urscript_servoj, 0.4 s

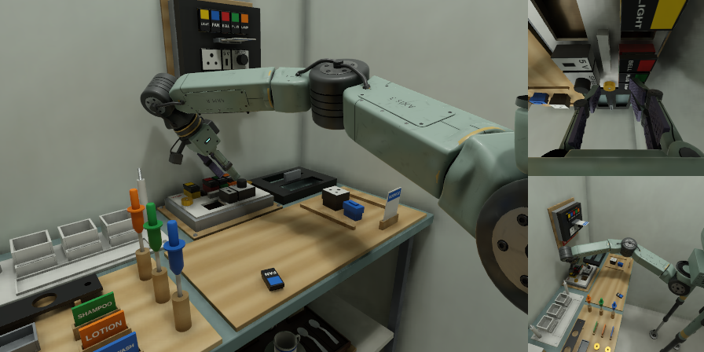R joints 17 105 -103 60 -102 107 -59, 879 -6 92, 7 -60 -80, 99 11 1, 50. Torso joints 614. Base. Camera 174 327 343, 80 -50 -32, -54 -84 -1
servoj([0.2961, 1.8322, -1.8048, 1.0495, -1.7722, 1.8605, -1.0290])
rq_move(148)
set_torso([0.614])
set_base([0.000, 0.000, 0.0000])

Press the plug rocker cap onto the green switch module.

servoj([0.3160, 1.8752, -1.8151, 1.0974, -1.7325, 1.8592, -1.0042])
rq_move(152)
set_torso([0.612])
set_base([0.000, 0.000, 0.0002])
